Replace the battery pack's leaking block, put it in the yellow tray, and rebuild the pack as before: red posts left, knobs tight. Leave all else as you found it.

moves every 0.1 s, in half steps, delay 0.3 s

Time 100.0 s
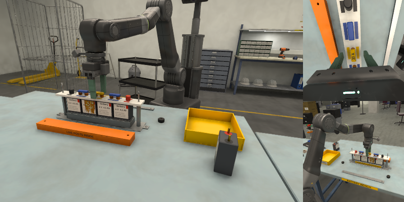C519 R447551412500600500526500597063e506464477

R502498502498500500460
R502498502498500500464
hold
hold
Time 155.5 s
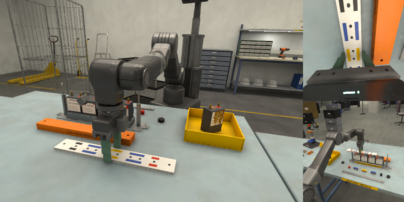C519 R471578356500600500526500597051e512503438

R496398515
R490398528
R481412547
R473428567
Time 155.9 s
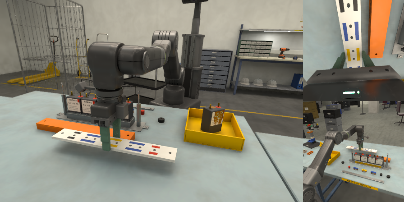C519 R471569356500600500526500597051e512501439

R468446582
R463462590
R461472595
R461476595
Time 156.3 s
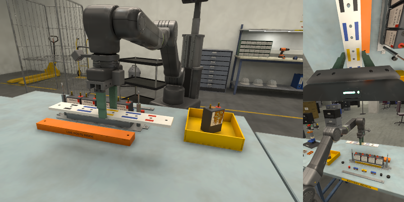C519 R468549363500600500526500597051e511489447

R461476595
R462476597
R462476597
R463480592
